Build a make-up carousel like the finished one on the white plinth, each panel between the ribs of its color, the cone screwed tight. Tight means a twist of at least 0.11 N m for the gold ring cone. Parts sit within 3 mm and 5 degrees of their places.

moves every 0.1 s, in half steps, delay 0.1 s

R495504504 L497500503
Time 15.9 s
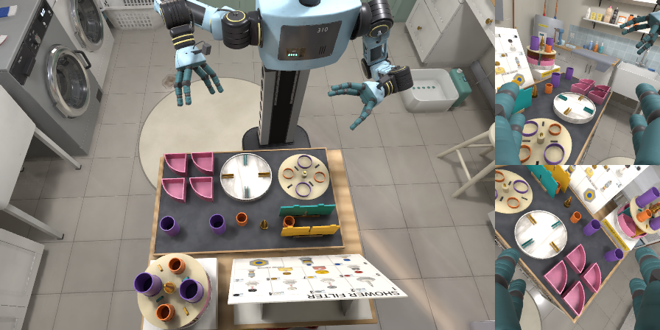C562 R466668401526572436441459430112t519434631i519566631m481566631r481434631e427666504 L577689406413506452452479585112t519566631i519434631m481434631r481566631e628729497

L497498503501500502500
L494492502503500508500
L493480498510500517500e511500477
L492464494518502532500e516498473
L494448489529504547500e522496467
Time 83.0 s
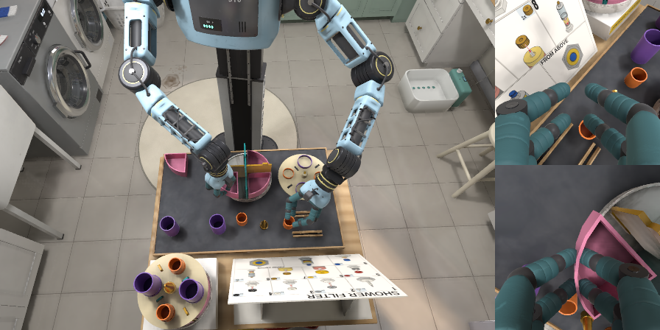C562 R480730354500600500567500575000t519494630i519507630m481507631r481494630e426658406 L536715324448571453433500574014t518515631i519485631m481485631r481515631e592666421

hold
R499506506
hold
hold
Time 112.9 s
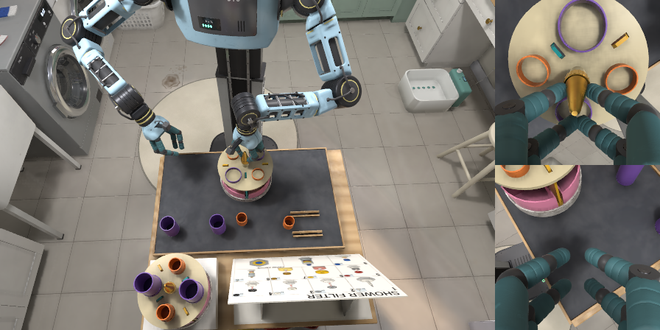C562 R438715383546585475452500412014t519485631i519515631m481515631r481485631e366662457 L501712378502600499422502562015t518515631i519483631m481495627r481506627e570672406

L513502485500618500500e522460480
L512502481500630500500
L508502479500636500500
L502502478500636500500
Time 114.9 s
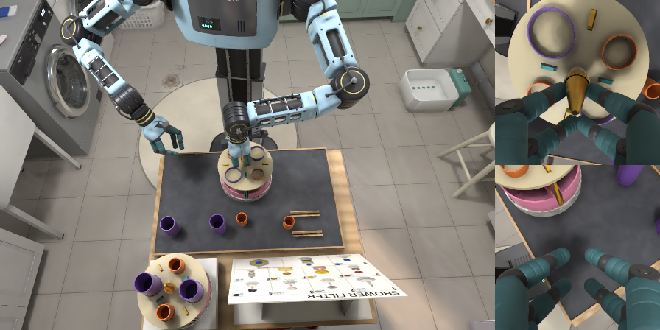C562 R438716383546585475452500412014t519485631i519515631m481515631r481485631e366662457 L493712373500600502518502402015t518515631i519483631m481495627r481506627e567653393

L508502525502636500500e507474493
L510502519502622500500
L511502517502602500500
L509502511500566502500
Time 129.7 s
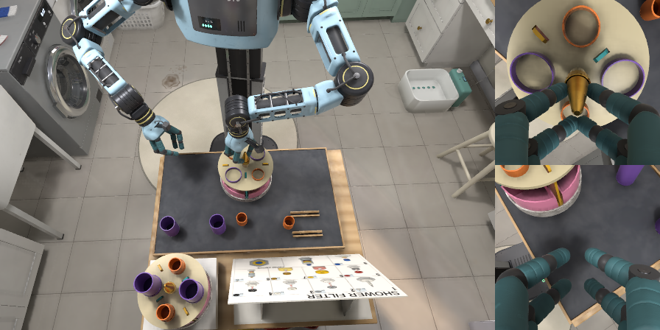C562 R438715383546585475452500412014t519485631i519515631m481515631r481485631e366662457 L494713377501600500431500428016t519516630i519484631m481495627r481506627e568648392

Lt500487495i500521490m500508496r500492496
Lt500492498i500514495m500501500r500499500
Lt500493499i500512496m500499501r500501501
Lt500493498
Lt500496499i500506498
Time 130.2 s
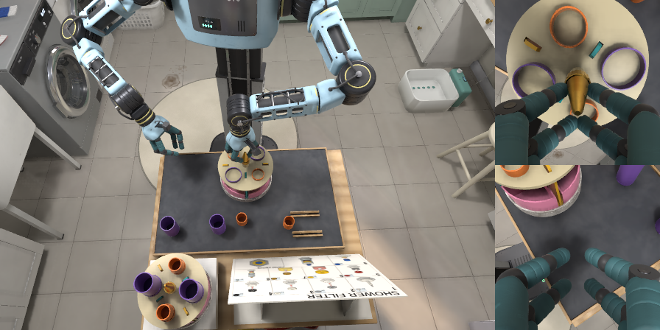C562 R438715383546585474452500412014t519485631i519515631m481515631r481485631e366662457 L495713378500600500420500440017t519516631i519483631m481493628r481507628e569648392

L502502502500498500500t500500499i500500499m500501499r500499499
L498502500500480500500t500502499i500498499m500499499r500501499
L494502496500452500500t500504500i500497500m500496500r500503500
L491502489500416500500t500504500i500496500m500496500r500504500
L491502483500384500500t500502500
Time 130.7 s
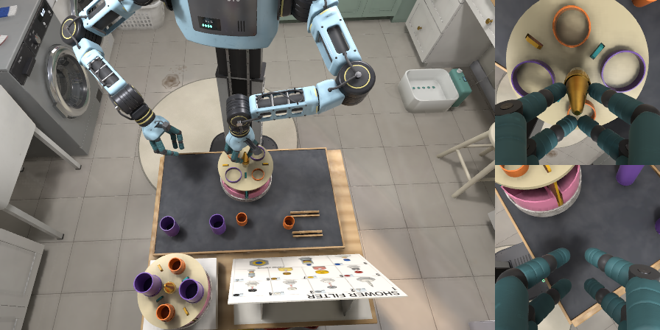C562 R438716383546585475452500412014t519485631i519515631m481515631r481485631e366662457 L495713377500600500427500432022t519518630i519481631m481492627r481508627e569648392

L492502479500364500500t500501500m500493501r500507501
L496502478500356500500t500501500m500492502r500508502
L500502478500354500500m500492503r500508503e492508499
L506502478498352500500m500494502r500506502
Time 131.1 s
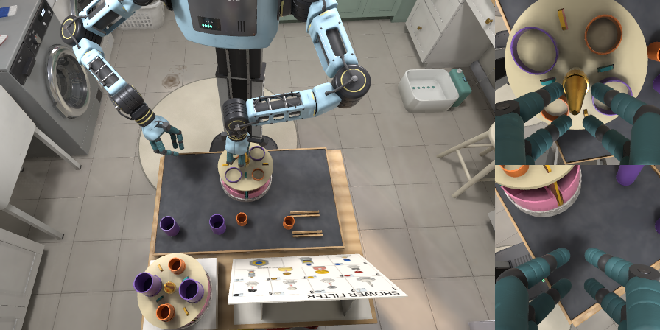C562 R438715383546585474452500412014t519485631i519515631m481515631r481485631e366662457 L493713374500600500491500400027t519521631i519478631m481485628r481515628e567652392

L512502481498352500500m500496502r500504502
L518500481500352500500m500497501r500503501
L521502486500352500500
L523500490500352500500
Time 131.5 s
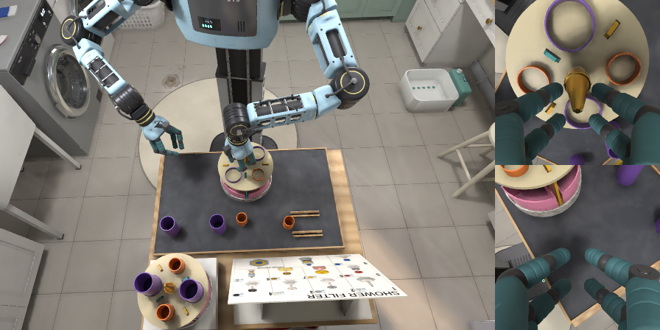C562 R438715383546585475452500412014t519485631i519515631m481515631r481485631e366662457 L494713370500600500570500429028t519522631i519478631m481479631r481521631e567654393

L524502496500352500500
L526502500500354500500
L526502506500354500500e519512516
L525502512500352498500e519512516
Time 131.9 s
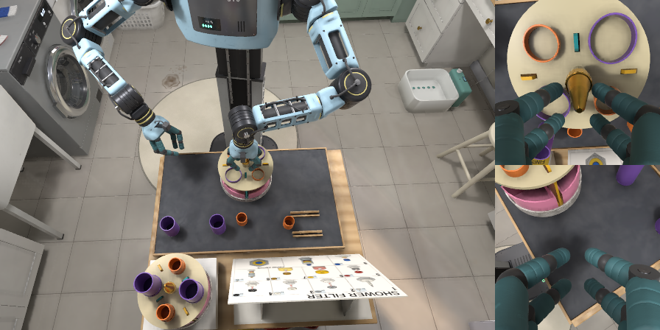C562 R438715383546585475452500412014t519485631i519515631m481515631r481485631e366662457 L498713369500600501600500508028t519522631i519478631m481478631r481522631e570657396

L521502518498352498500e517512515
L518502522498352500500
L512502523498362500500
L508502521500378500500
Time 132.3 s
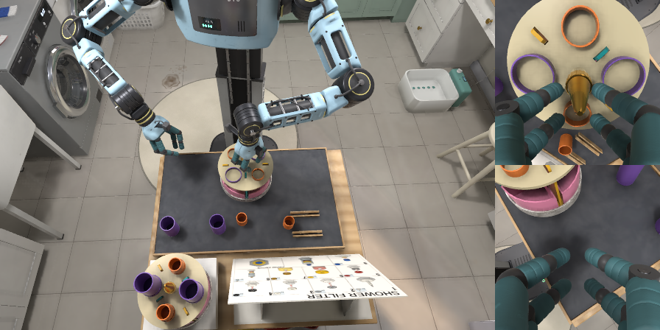C562 R438715383546585475452500412014t519485631i519515631m481515631r481485631e366662457 L502713371500600500558500581028t519522631i519478631m481478631r481522631e573660399

L505502516500410500500
L503502510500448500500
hold
L502502504500494500500
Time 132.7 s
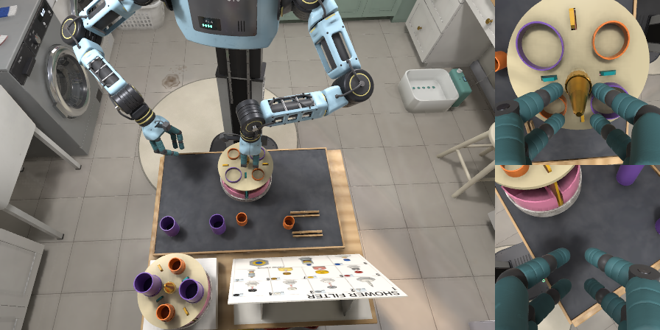C562 R438715383546585475452500412014t519485631i519515631m481515631r481485631e366662457 L503713373500600500503500600028t519522631i519478631m481478631r481522631e574663402

hold
hold
L502502502500502500500t500495500i500506500m500506500r500495500
Lt500497500i500503499m500503499r500497499
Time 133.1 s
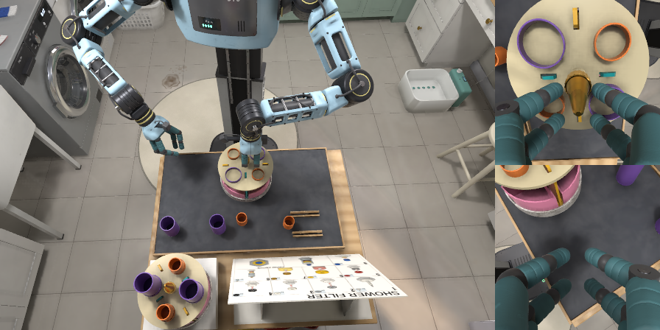C562 R438715383546585475452500412014t519485631i519515631m481515631r481485631e366662457 L503713374500600500501500600027t519522631i519478631m481478631r481521631e574664402

L500502502500504500500t500491497i500515495m500515495r500485495
L500502502500504500500t500496500i500504500m500505500r500496500
L500502502500506500500t500502501i500498501
L502500500500510500500i500497501m500500502r500500502
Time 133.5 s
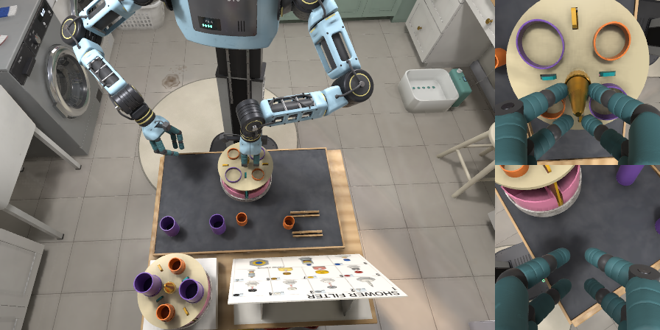C562 R438715383546585475452500412014t519485631i519515631m481515631r481485631e366662457 L503713374500600500503500600018t519517631i519483630m481488629r481513629e574664402

L500502496500534500500m500502501r500498501
L499502492500564500500t500495498i500507498m500506498r500495498
L495502488500598500500t500485495i500521492m500518491r500482492
L491502485500622502500t500481492i500529486m500525485r500476486
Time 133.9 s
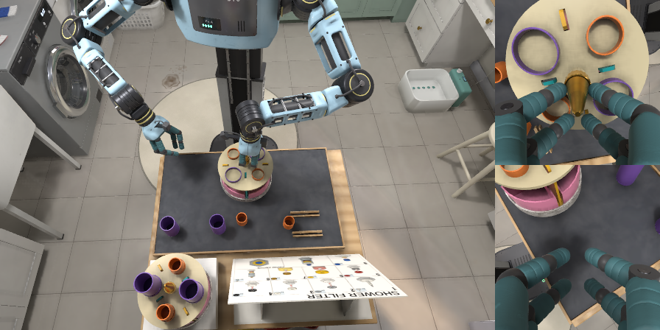C562 R438715383546585475452500412014t519485631i519515631m481515631r481485631e366662457 L503713373500600500526500597018t519517630i519483631m481491630r481510630e574663401

L487502485500636502500t500482492i500528486e490470477
L483502487500642502500t500481492i500530485m500520488r500480488
L481500490500644500500t500481491i500530483m500521487r500479487
L478500496498644500500t500480491i500531483m500522486r500478487
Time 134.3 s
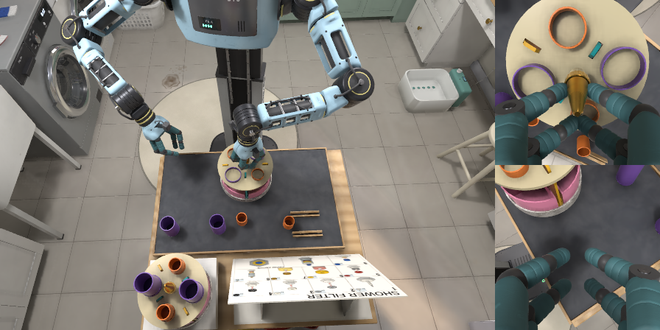C562 R438715383546585474452500412014t519485631i519515631m481515631r481485631e366662457 L500713370500600500587500550015t519515630i519484630m481495627r481506628e572659398

L478500500498644500500i500532482m500523485r500477485
L480502504500644500500t499479490i500533481m500524484r500476484
L481502508500644500500
L483502515500642500500
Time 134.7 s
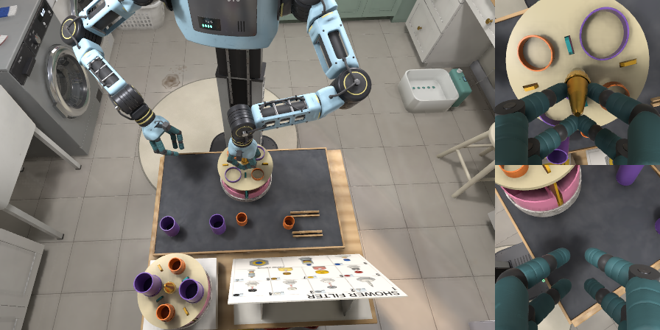C562 R438715383546585474452500412014t519485631i519515631m481515631r481485631e366662457 L496713370500600500595500468015t519515630i519484630m481496627r481506628e569656395

L485502517500642500500e491476485
L488500521500640500500e493476487
L492502519500628500500e495478490
L496502520500610500500e499484494
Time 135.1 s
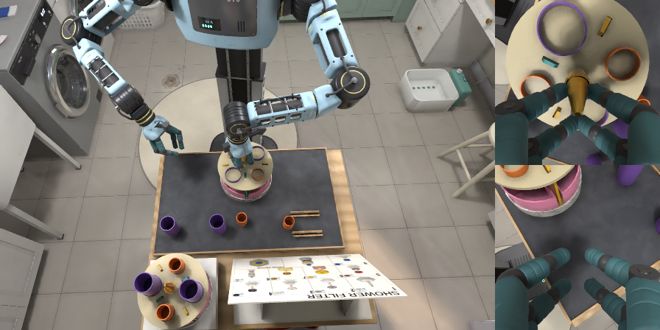C562 R438715383546585475452500412014t519485631i519515631m481515631r481485631e366662457 L494713372500600500540500408015t518515630i519484630m481496627r481506628e567653393

L499502516500592500500t500478490i500534480e501484494
L501500514500578500500
L503500512500564500500
L503500510502554500500
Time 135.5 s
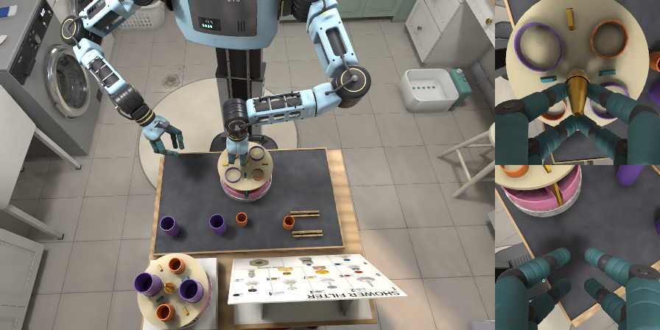C562 R438716383546585475452500412014t519485631i519515631m481515631r481485631e366662457 L493713375500600500487500401015t518515630i519484630m481496627r481506628e567651392

L503502510500544500500
L503502508500538500500
L503502508500534500500
L503500506500530500500
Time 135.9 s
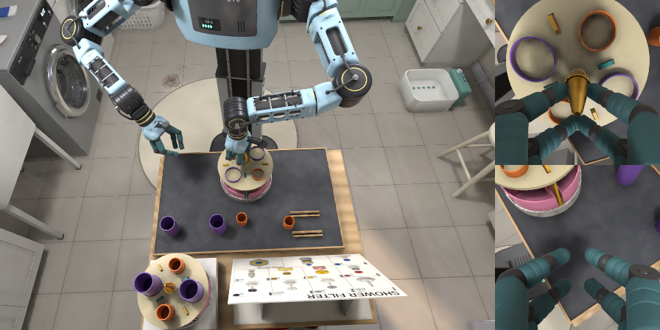C562 R438715383546585475452500412014t519485631i519515631m481515631r481485631e366662457 L493713376500600500461500408015t519515630i519484630m481496627r481506628e567650392

L503500506500526500500
L504502504500522500500
hold
L502500502500508500500
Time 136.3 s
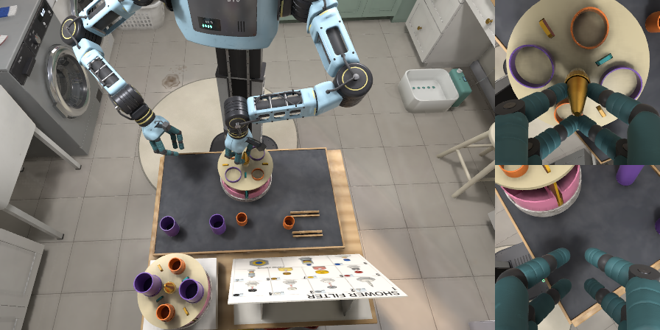C562 R438716383546585475452500412014t519485631i519515631m481515631r481485631e366662457 L494713376501600500448501414015t519515630i519484630m481496627r481506628e568650392

L502500502
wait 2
Lt500489496i500519492m500513493r500487493
Lt500499500i500499500m500499500r500499500
Lt500502500i500498500m500498500r500502500
L502502502t500504500i500496500m500496500r500504500
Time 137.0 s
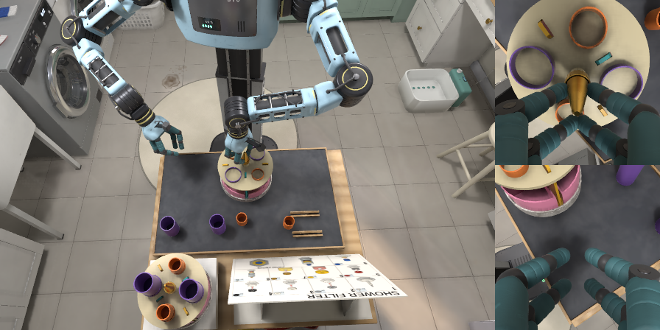C562 R438715383546585475452500412014t519485631i519515631m481515631r481485631e366662457 L494713376500600501447501415016t519516630i519483631m481495628r481506628e568649392

Lt500511500i500490500m500486501r500514501
Lt499517500i500485500m500479502r500520502
Lt499511500i500489500m500481502r500519502
Lm500487502
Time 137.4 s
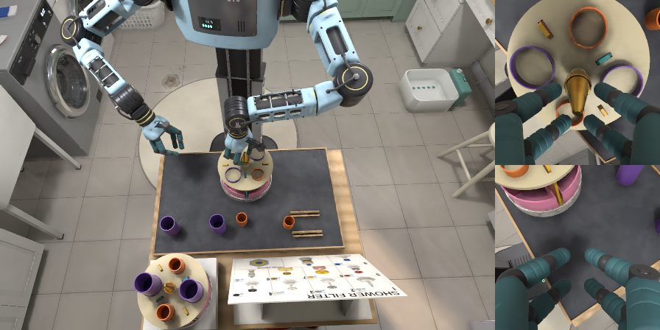C562 R438715383546585475452500412014t519485631i519515631m481515631r481485631e366662457 L494713377501600500446501416037t519527631i519474631m481482629r481518629e568649392

Lm500493501r500507501
Lt500500501
L502488502m500498500
L502466502
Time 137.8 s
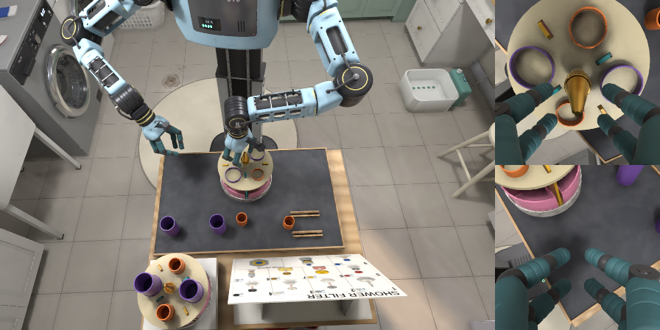C562 R438715383546585475452500412014t519485631i519515631m481515631r481485631e366662457 L494713377501600500446501416048t518532631i519468631m481470631r481530631e568649392

L508438497498494502500r500501500
L517412487494486505500
L537410469487466513500
L561428447480444520500
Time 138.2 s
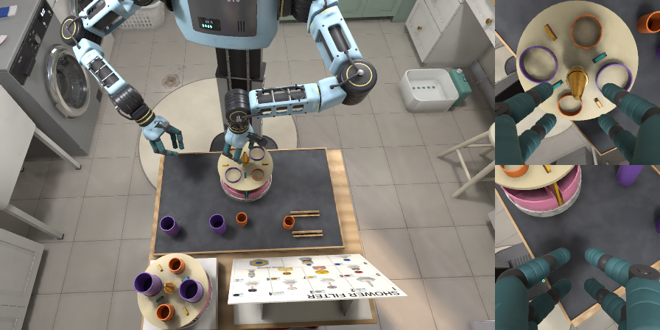C562 R438716383546585475452500412014t519485631i519515631m481515631r481485631e366662457 L495704376499600499449499414048t518532631i519468631m481469631r481531631e570646392

L582464429477424530500
L595502416477414538500
L602530410478410544500
L602542408480410550500
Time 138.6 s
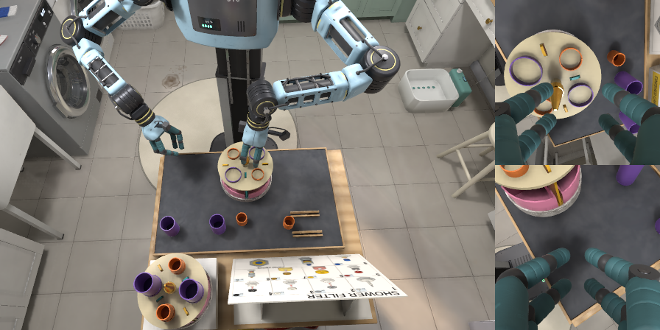C562 R438715383546585474452500412014t519485631i519515631m481515631r481485631e366662457 L506695364487598484486483402048t518532631i519468631m481469631r481531631e585643400

L602548408481410555500
L600550408485412561500
L594558412489420561500
L585572417493430562500e525502540
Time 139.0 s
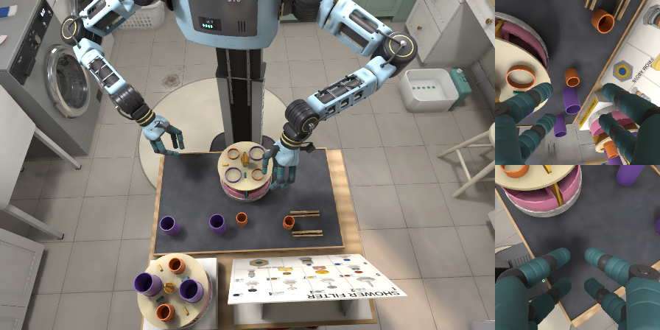C562 R439715383546585475452500412014t519485631i519515631m481515631r481485631e366662457 L522702348471589463543478413048t518532631i519468631m481469631r481531631e598644415

L568588428496444552500e505514514
L547602442497458540500e488532497
L526602458498474526500
L510590475499486516500
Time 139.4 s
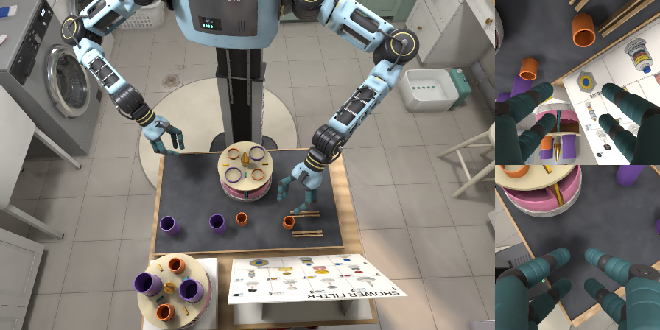C562 R439715383546585474452500412014t519485631i519515631m481515631r481485631e366662457 L535715334461576449576495435048t518532631i519468631m481469631r481531631e600646419

L501566488
hold
hold
L500506502
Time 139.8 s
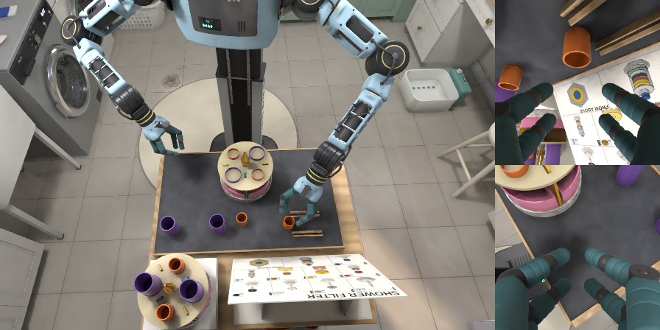C562 R439715383546585475452500412014t519485631i519515631m481515631r481485631e366662457 L536727331458573446580501440048t518532631i519468631m481469631r481531631e596652417

hold
hold
L498502502
hold
L496508502498498500500
